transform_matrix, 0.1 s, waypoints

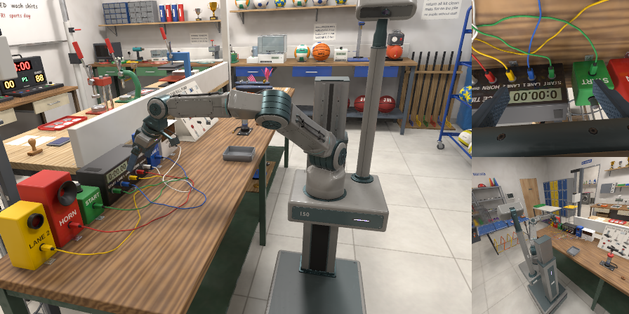R 318 -629 182, 0 -50 -86, 100 0 -1, 110. Base. Camera 1222 -26 618, -89 -25 -39, -26 97 -4
matrix: -0.004 1.000 -0.004 0.318 0.865 0.002 -0.502 -0.629 -0.502 -0.005 -0.865 0.182; gripper: 0.110
base: 0.000 0.000 0.000

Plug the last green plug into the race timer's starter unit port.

matrix: 0.003 1.000 -0.008 0.318 0.877 -0.007 -0.481 -0.606 -0.481 -0.005 -0.877 0.206
base: 0.000 0.000 -0.001
